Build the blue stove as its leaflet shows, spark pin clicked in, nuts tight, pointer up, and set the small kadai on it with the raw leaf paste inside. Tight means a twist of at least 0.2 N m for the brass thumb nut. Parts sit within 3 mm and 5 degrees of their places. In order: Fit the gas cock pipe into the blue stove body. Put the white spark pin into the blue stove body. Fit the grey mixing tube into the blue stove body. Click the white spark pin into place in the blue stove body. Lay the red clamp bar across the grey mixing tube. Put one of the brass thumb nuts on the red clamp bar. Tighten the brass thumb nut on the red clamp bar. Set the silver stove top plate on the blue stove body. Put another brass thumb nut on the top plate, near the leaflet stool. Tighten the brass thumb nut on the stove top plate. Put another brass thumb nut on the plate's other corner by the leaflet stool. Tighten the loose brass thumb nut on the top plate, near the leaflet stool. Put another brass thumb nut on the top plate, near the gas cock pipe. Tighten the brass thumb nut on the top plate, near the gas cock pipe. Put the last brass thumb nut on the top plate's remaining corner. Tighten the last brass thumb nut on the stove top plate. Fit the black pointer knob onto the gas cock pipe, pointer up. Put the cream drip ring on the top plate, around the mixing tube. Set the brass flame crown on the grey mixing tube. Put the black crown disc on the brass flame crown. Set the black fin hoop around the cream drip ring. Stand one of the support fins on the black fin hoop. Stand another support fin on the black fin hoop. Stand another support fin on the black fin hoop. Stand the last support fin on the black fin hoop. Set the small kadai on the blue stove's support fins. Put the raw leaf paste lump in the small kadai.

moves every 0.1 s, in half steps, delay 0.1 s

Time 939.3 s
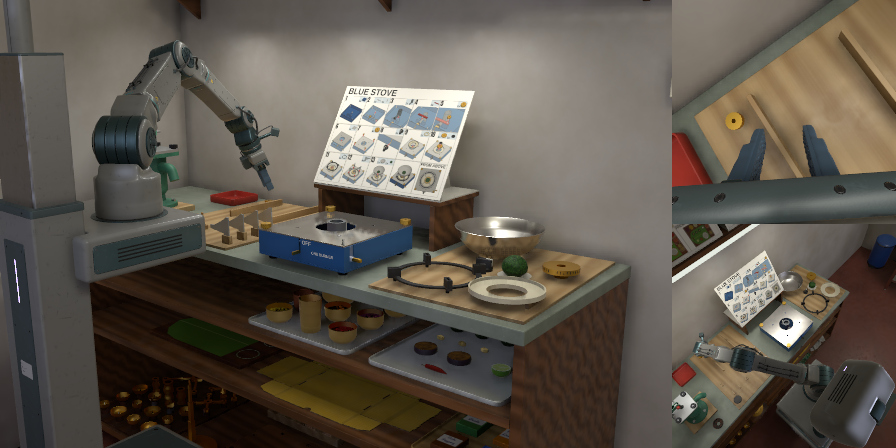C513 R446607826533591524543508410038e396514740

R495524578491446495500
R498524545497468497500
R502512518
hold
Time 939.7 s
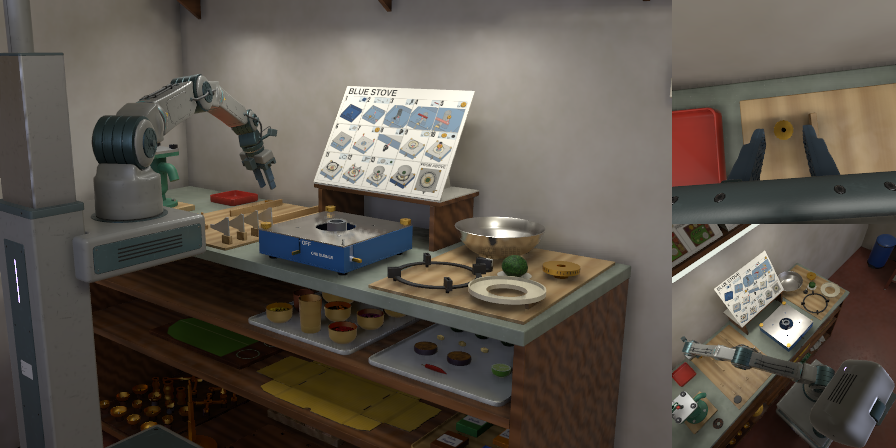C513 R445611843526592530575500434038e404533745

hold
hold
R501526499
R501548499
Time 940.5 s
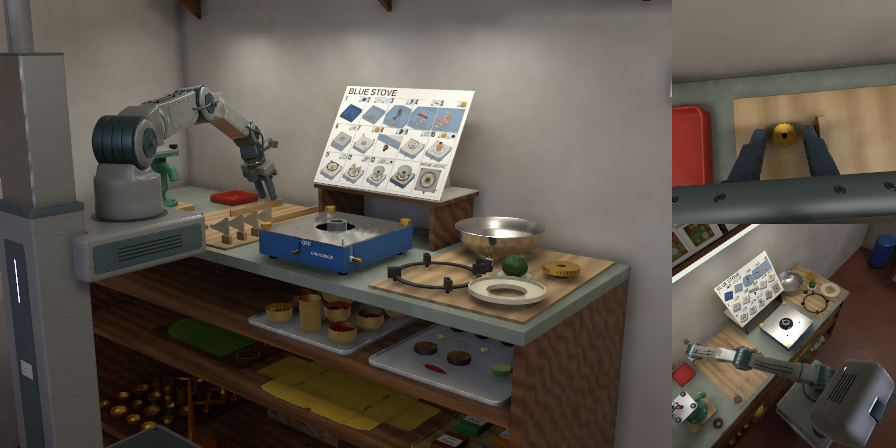C513 R445621844526591531576500435038e405539746

hold
hold
hold
R500500500500500500462
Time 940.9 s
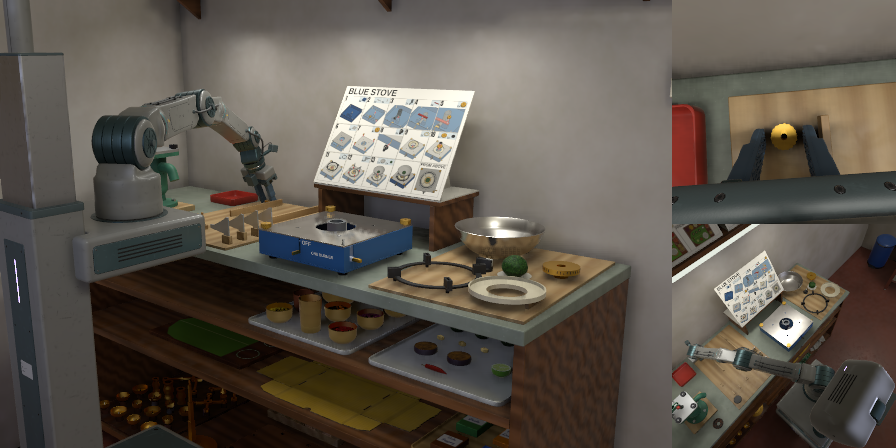C513 R445624844526591531576500435038e405541746

hold
hold
hold
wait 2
R501466499
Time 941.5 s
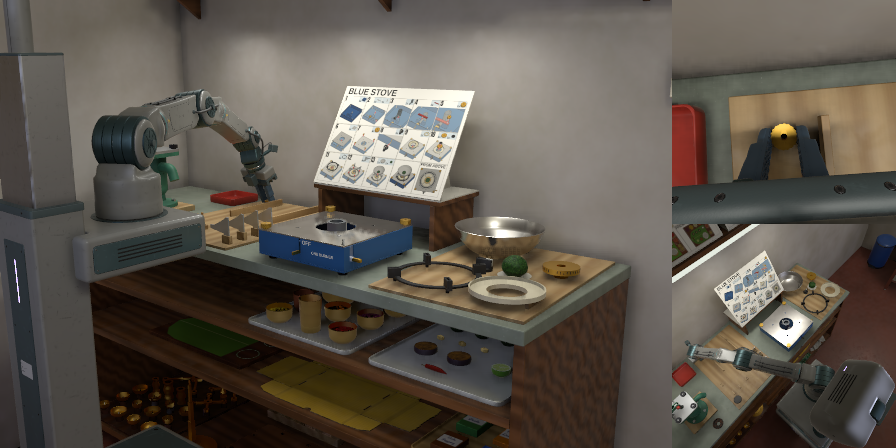C513 R445624844526591531576500435025e405541746

R503438491
R512438464500496500500
R520466433499492501500
R529480409499490501500
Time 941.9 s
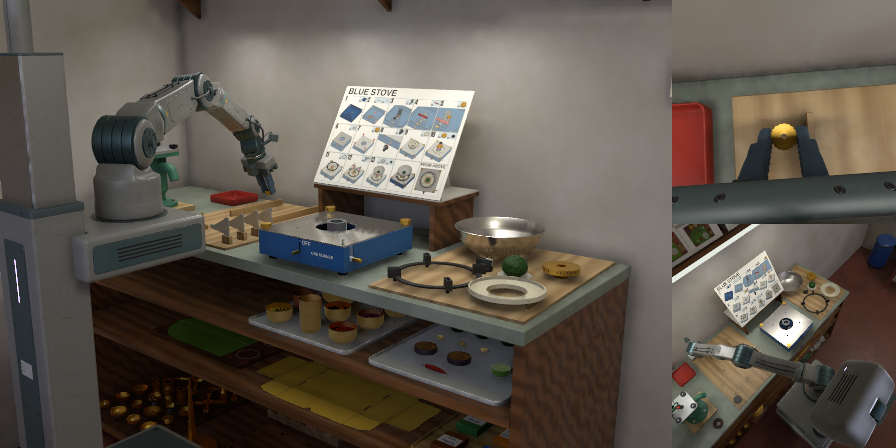C513 R446614839526591532577500436025e405531744

R532484389500488500500
R537486375500488500500
R537488369499486501500
R540488369499486501500
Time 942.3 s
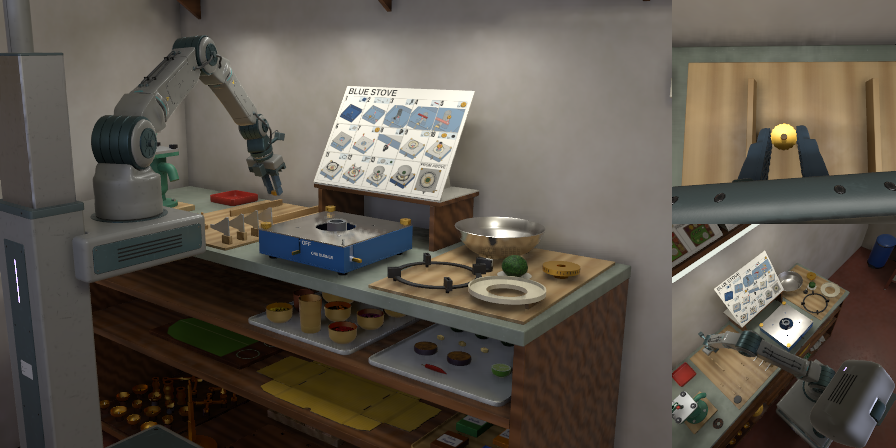C513 R454611816523591534582501443025e410507734

R538490370499486501500
R538490370499486501500
R540488372499486501500
R540488372499486501500
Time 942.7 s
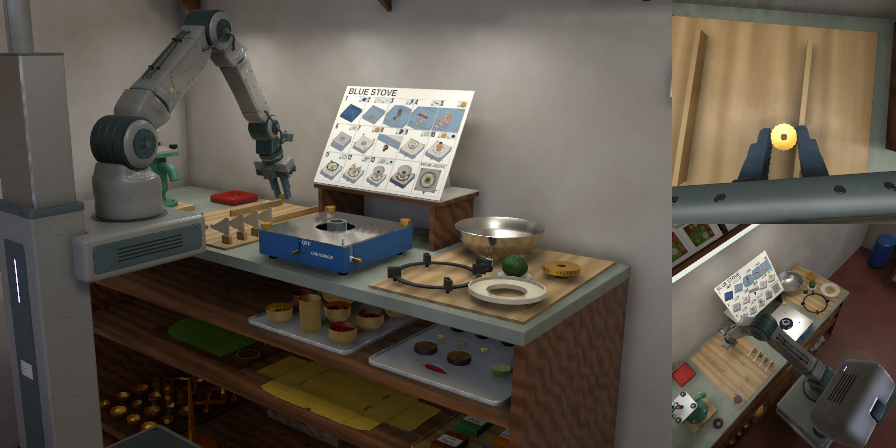C513 R462609789519591536587501452025e421491718

R540488372499486501500
R540490372500486500500
R540488372500486500500
R540488372499486501500
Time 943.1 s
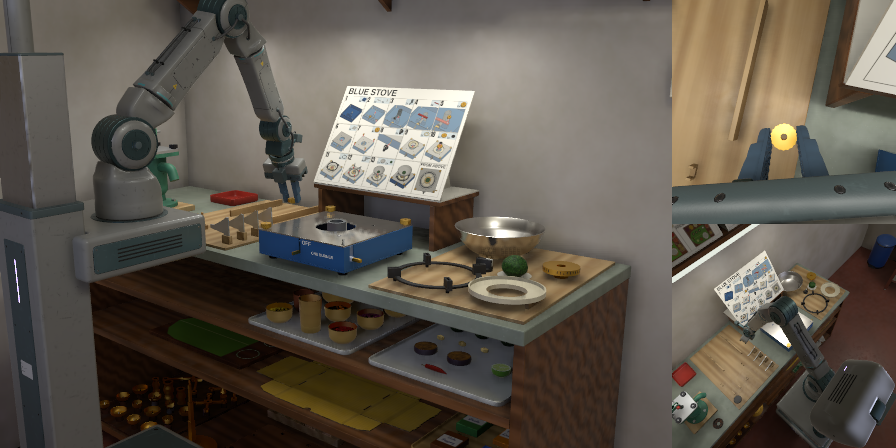C513 R470606763516591538592500461025e434483697

R540488372500486503500
R540490372501486501500
R541488373501486501500
R541488373500486500500
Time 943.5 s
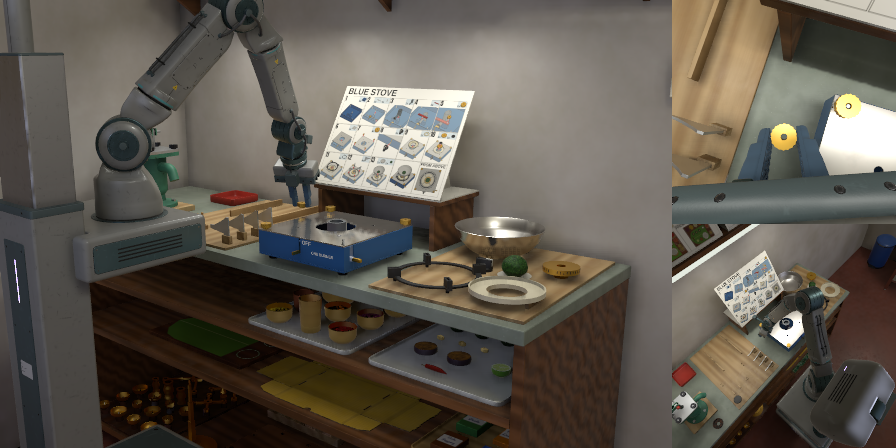C513 R479604736512591539595501470025e445480671

R541490370500486500500
R541490370500488500500
R542488372501488501500
R541488373501486501500
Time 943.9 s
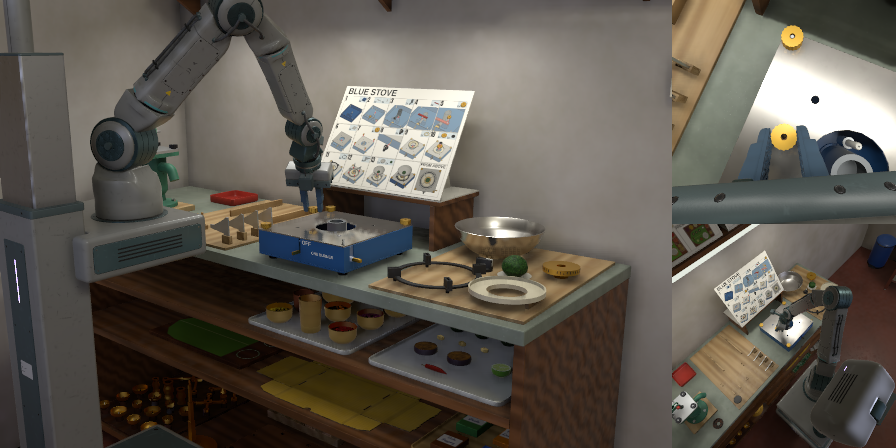C513 R487601709508591540598500480025e449481642

R542488372500486500500
R540490372500486500500
R540490372500488500500
R541490373500488500500
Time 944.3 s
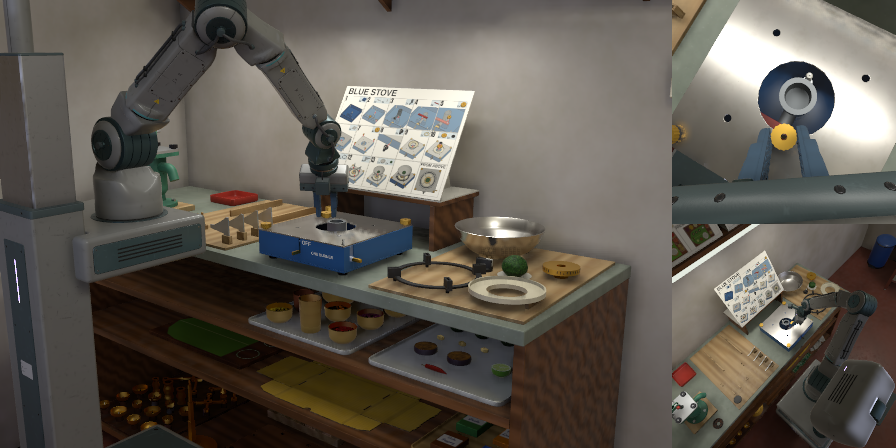C513 R495599682503591541599501490025e445487616

R541488373500486500500
R536496387499488501500
R525512419500492500500
R515522456500496500500
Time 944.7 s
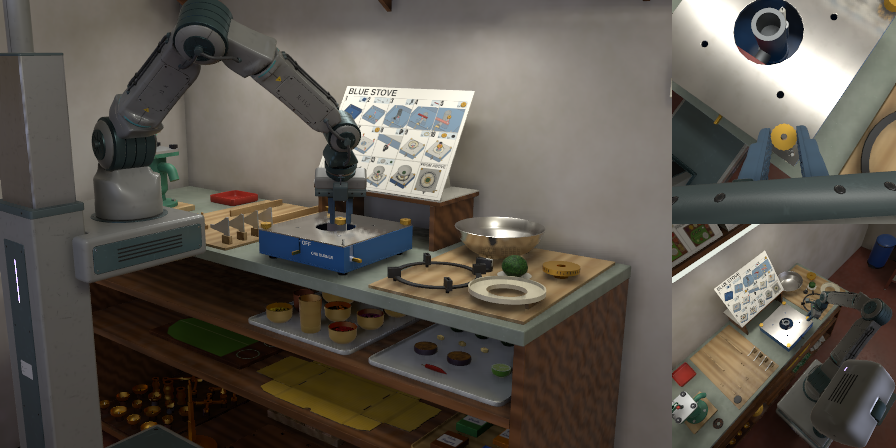C513 R503598657500591541600501498025e439494600

R505514483
hold
hold
hold
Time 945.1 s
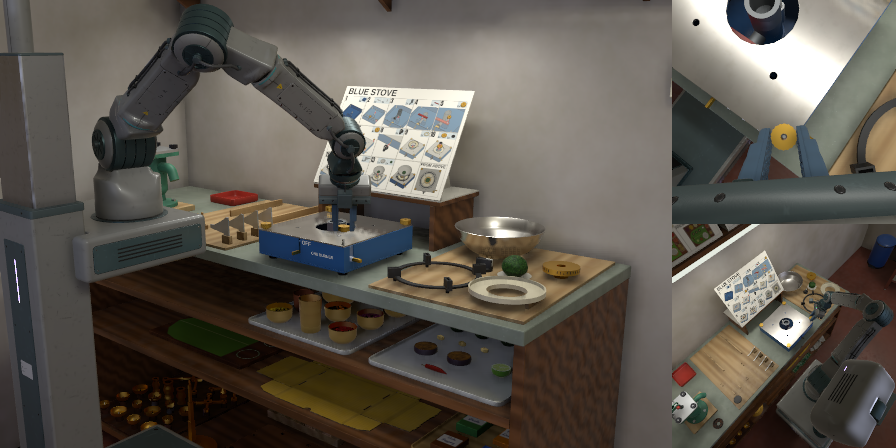C513 R504600654499591541600501500025e440497597

hold
hold
hold
R501500501
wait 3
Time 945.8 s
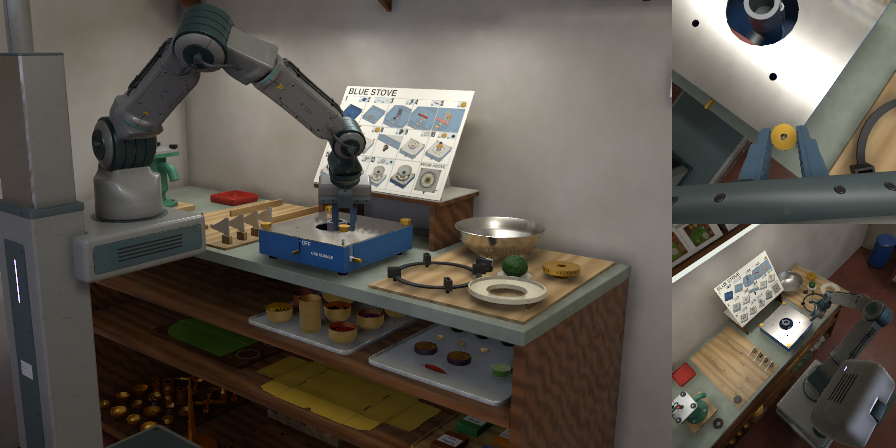C513 R504600654499591541600501500025e440497597

R499500501500498500500e502494507
Re505476530
Re507460551
R500498500e510458559
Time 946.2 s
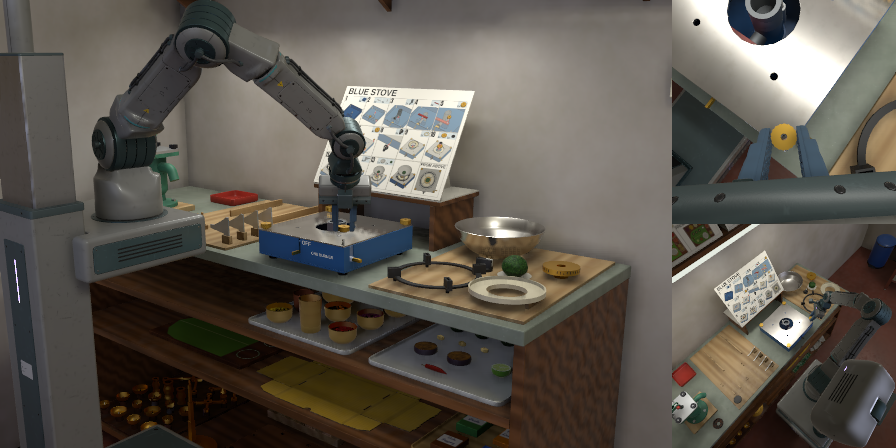C513 R504600654499591541600501501025e440496599

Re510462562
R500500497e510466562
R500500500499502501500e511470561
R500500500e511474561
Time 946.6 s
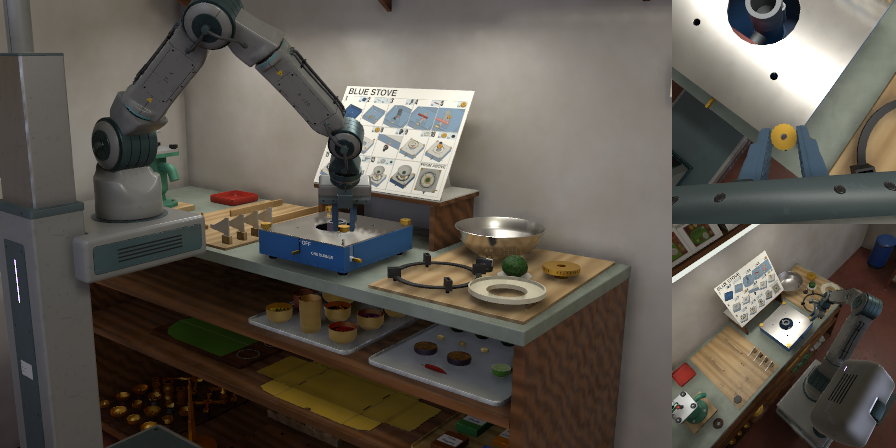C513 R504600654499591541600501501025e442488612

Re510476562
Re510480562
Re508484555
hold
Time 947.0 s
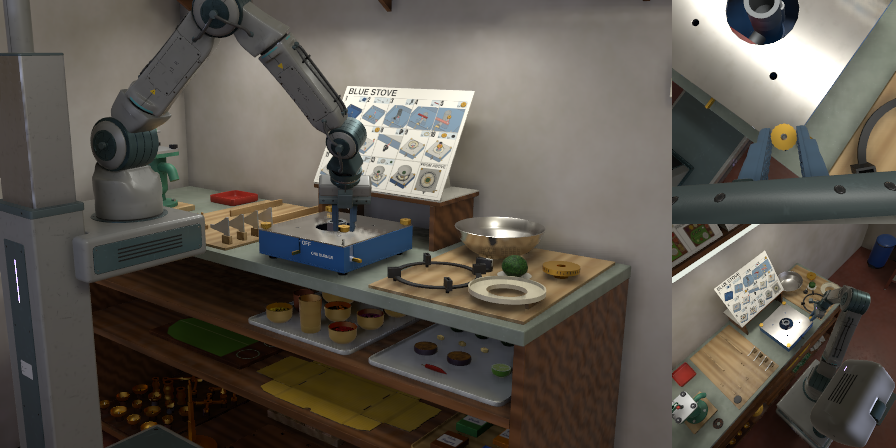C513 R504600654499591541600501500025e445483624

R499500499
hold
hold
hold
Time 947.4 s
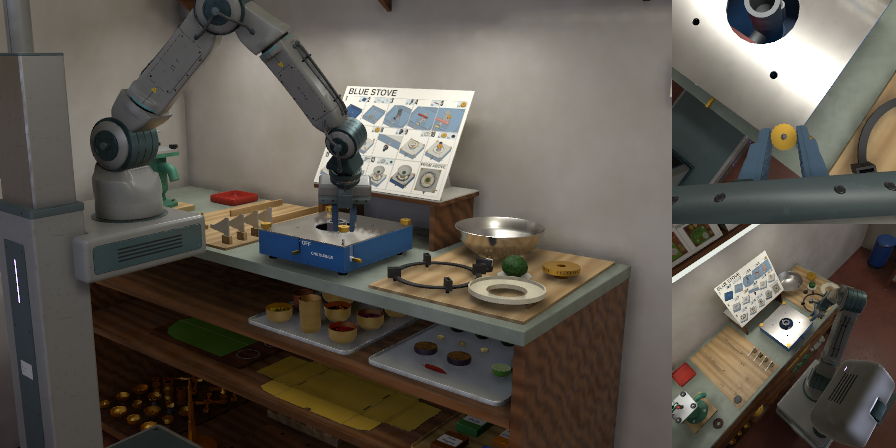C513 R504600654499591540600502500025e445482628

R499512499
R500524497
R500524497
R499514499
R499508499
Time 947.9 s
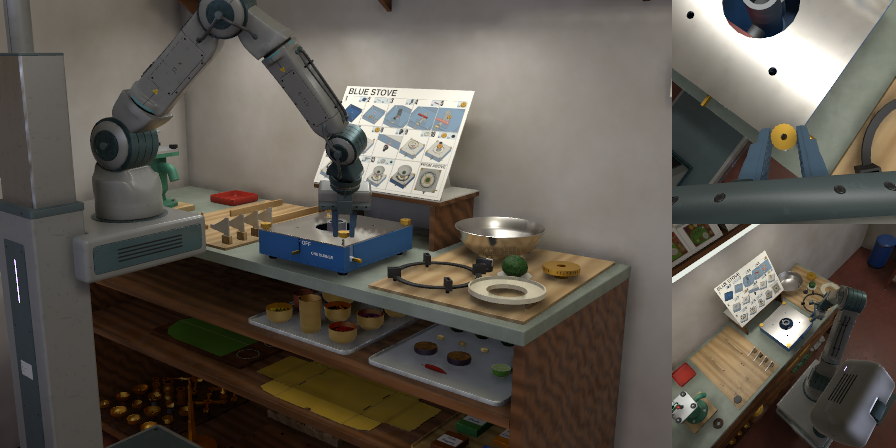C513 R504604654498591541600502500025e447484627

R500508500
hold
hold
hold
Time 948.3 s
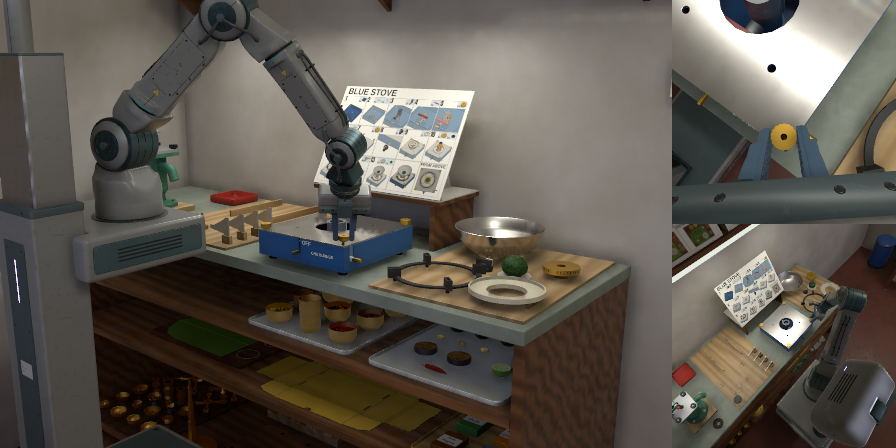C513 R504605653498591540600502500025e448485626

R500504500
R500508500501500499515
R500508500
R500502500500500500500
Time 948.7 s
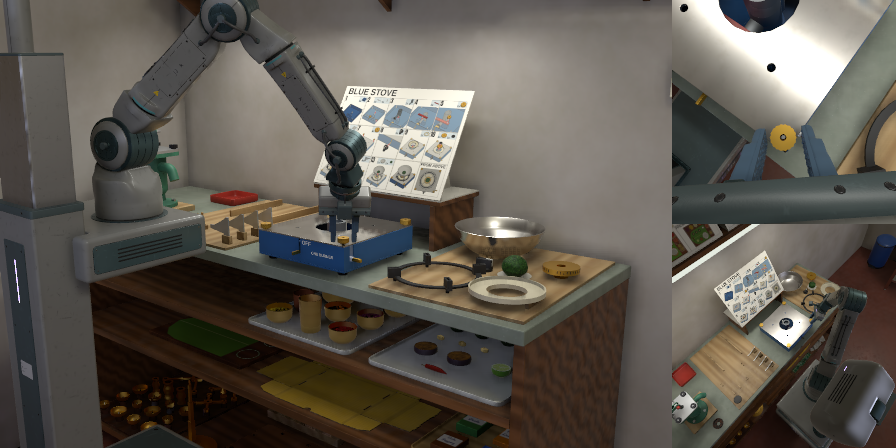C513 R504606653499591541600501500040e448485626

R500500500
R500500500494500500500
R499504499476500499500
R499504499456498500500
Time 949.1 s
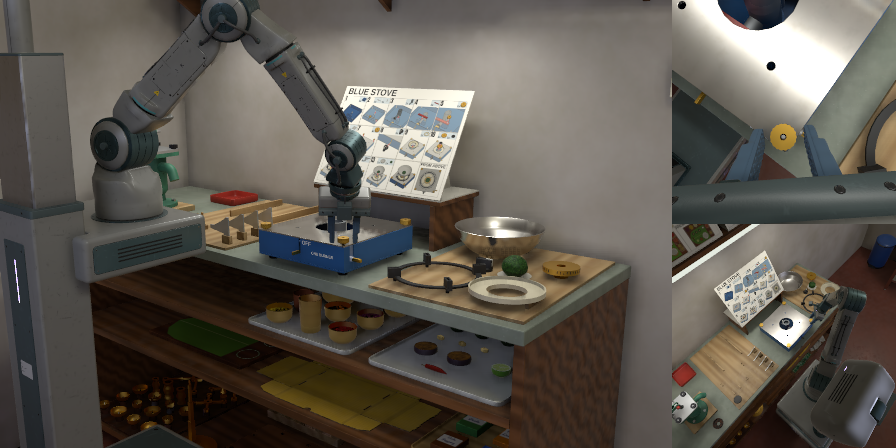C513 R504607653499592538600501500040e448485626

R499504501443498498500
R500502500445492497500
R500500500463458495500
R501500499486420497500
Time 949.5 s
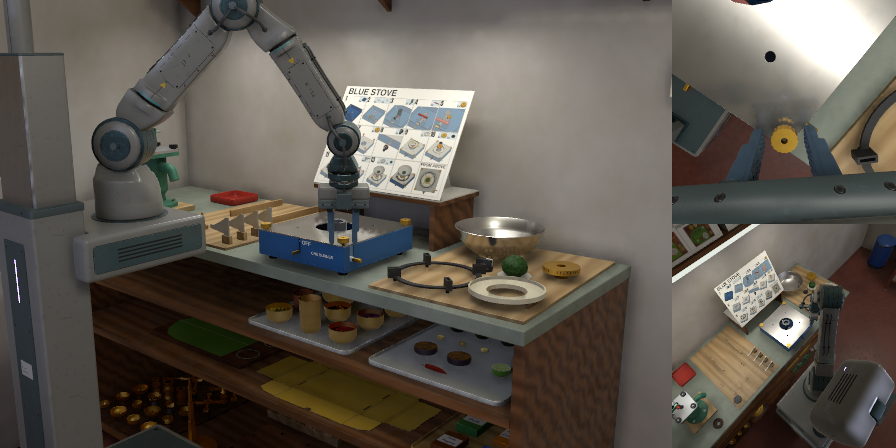C513 R504608654500600503600500505040e449481649

R501500496497400500500e501502479
R501500499500396500500
R499500504501394499500
R499500501503402500500
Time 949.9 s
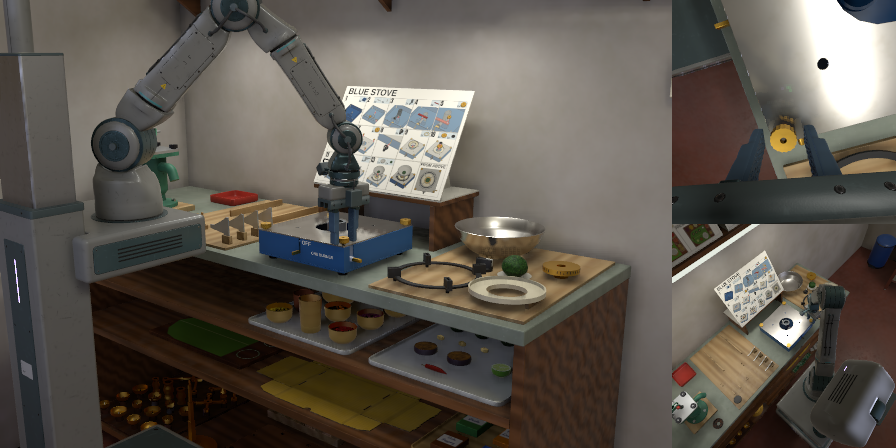C513 R504608653500600500573501569040e449481648

R500500497500436500500
hold
hold
hold
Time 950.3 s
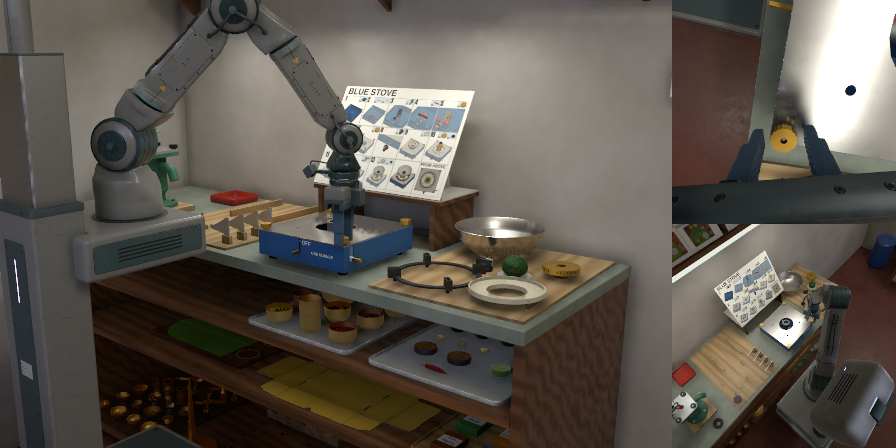C513 R504608653500600499542501591040e449481642

hold
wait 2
R499500501501500501460
hold
R500500500
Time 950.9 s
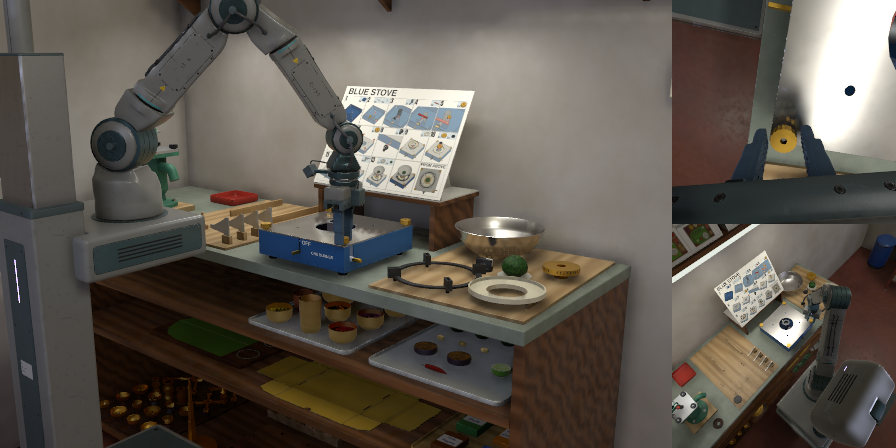C513 R504608653499600500542500591024e449481642

hold
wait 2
R500500500499546499500
R500500500499592499500
R500500500499614499500
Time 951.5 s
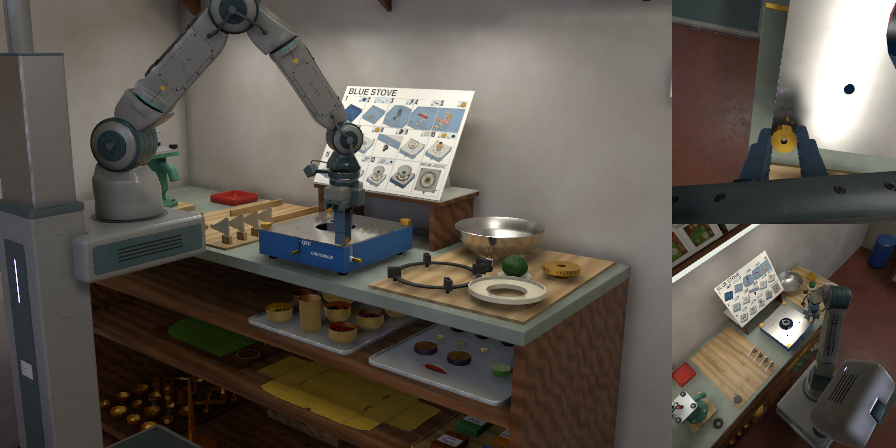C513 R504608653499600500552500585024e449481643

R500500500499616501500
R500500500499616501500
R500500500497616500500
R500500500497616500500e501500551
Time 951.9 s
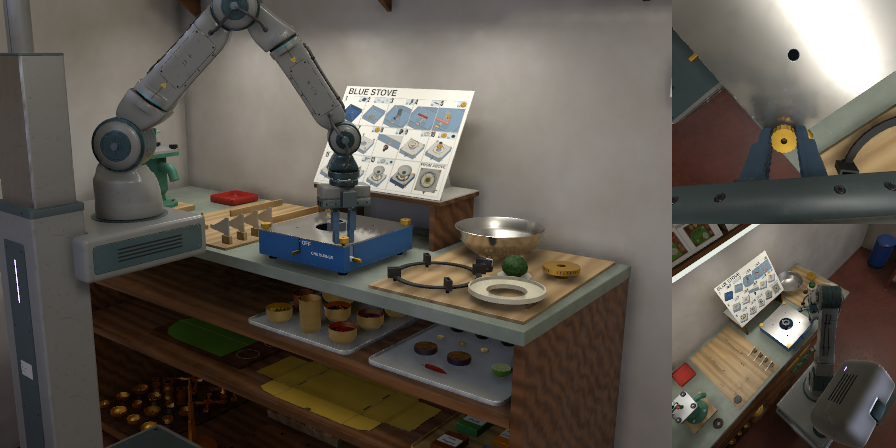C513 R504608653500600501598500520023e449481651

R499500499499616501500
R499500499499616501500
R499500499499614501500
R499500499499614501500
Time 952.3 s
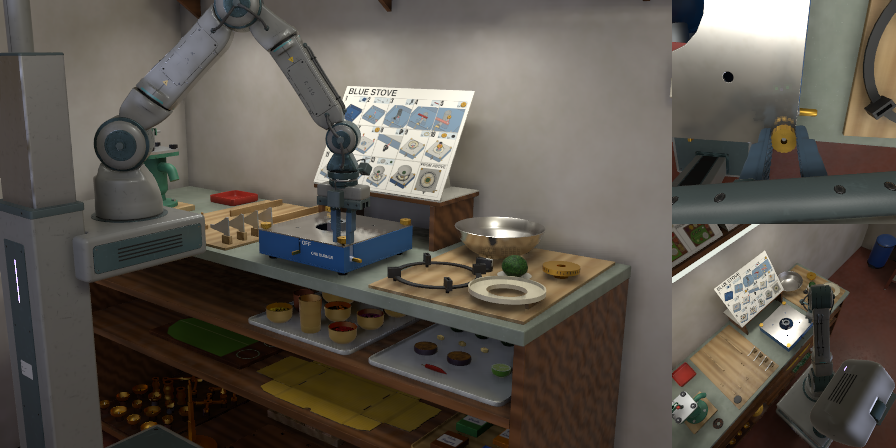C513 R504608653500600500580500440023e449481661

R499500499499616501500
R499500499499616501500
R499500499499616501500
R499500499499616501500
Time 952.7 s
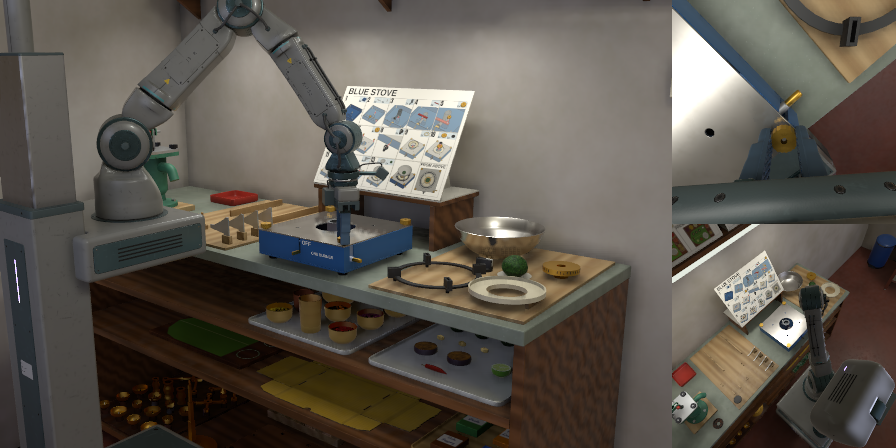C513 R504608653500600500510500401023e449482669

R499500499499616501500e501520554
R499500499499616501500
R499500499499616501500
R500500497499616501500
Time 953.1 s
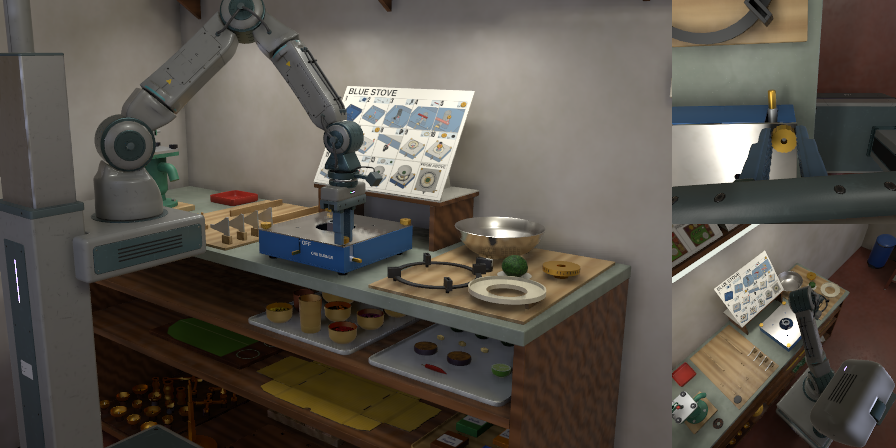C513 R504608654500600501433501426023e449485679

R500500497497616503500
R500500497496616502500
R500500497497614500500
R500500497497614500500
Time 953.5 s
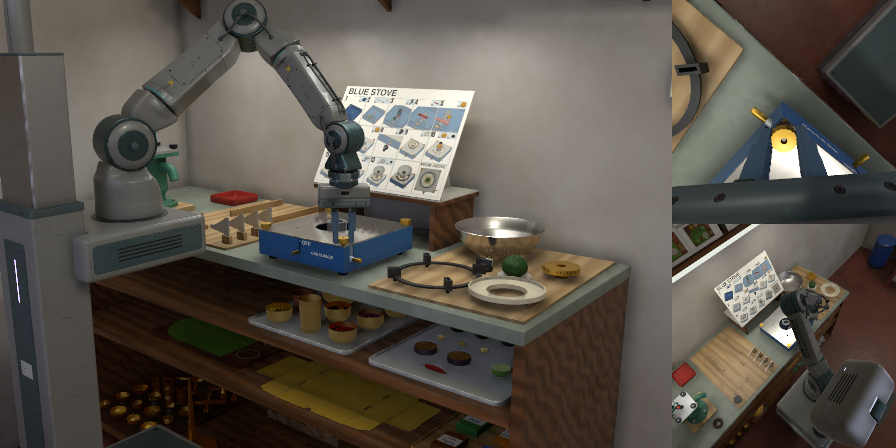C513 R504608654500600501400500499023e449490688

R500498497497616500500
R500498497497616500500
R500498497497608500515
R500498497497570500513e501524528
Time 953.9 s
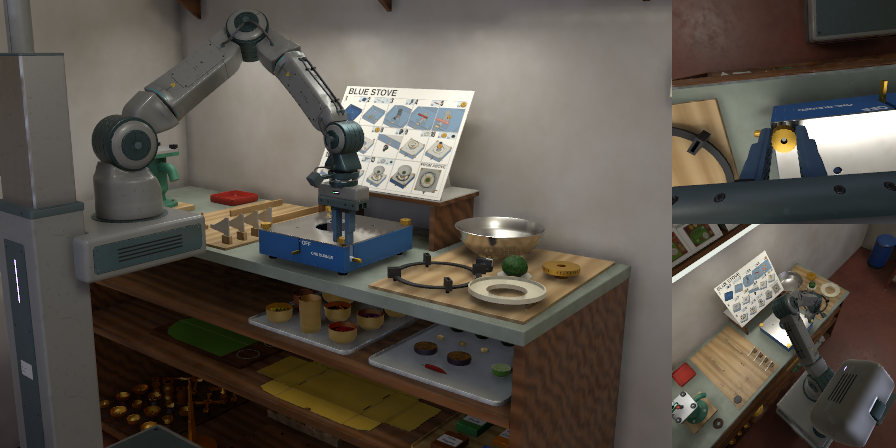C513 R504608654500600501432499573023e449496696

hold
R500502500500504500500
R500502500500492500500
R499500499500454500500
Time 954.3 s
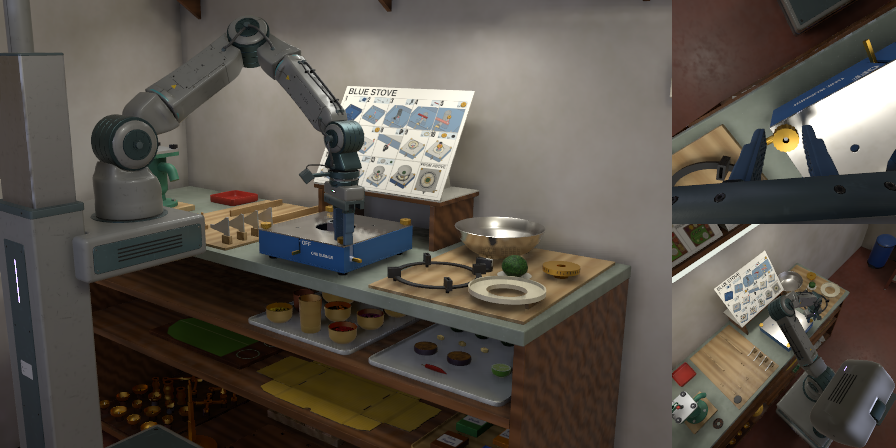C513 R504608653500600500458500591036e449498700

R500500500500412500500
R500500500501388501500
R500500500501384501500e501474465
R500498500500384500500
